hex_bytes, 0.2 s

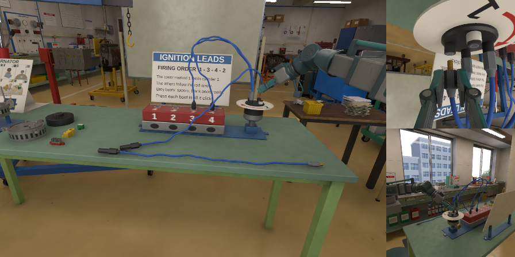R 311 182 919, -52 64 57, -73 0 -68, 18. Base. Camera 389, 1 38 92, 100 -3 0

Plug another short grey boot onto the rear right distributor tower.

82C7FF8258077FC826FFF800800800
